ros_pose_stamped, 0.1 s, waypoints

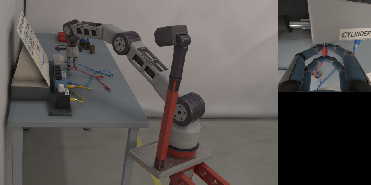R 1105 110 900, 20 -18 -96, 88 -39 25, 9, tips 19 -12 147, 18 13 146, -18 6 145, -18 -5 145. Base. Camera -600 1148 1596, 68 -63 -38, -63 -76 13
pose: {position: {x: 1.1046, y: 0.1099, z: 0.9004}, orientation: {x: 0.834, y: 0.535, z: 0.036, w: 0.129}}
gripper: {position: 0.0087}
thumb: {thumb_x: 0.0189, thumb_y: -0.0116, thumb_z: 0.1466}
index: {index_x: 0.0184, index_y: 0.0131, index_z: 0.1465}
middle: {middle_x: -0.0184, middle_y: 0.0062, middle_z: 0.1453}
ring: {ring_x: -0.0184, ring_y: -0.0053, ring_z: 0.1453}
base: {forward: 0.0000, left: 0.0000, turn_left: 0.000}

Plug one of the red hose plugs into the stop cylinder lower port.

pose: {position: {x: 1.1067, y: 0.1156, z: 0.9003}, orientation: {x: 0.835, y: 0.535, z: 0.043, w: 0.127}}
gripper: {position: 0.0000}
thumb: {thumb_x: 0.0181, thumb_y: 0.0029, thumb_z: 0.1402}
index: {index_x: 0.0184, index_y: -0.0079, index_z: 0.1373}
middle: {middle_x: -0.0184, middle_y: -0.0091, middle_z: 0.1370}
ring: {ring_x: -0.0184, ring_y: 0.0108, ring_z: 0.1371}
base: {forward: 0.0000, left: 0.0000, turn_left: 0.001}
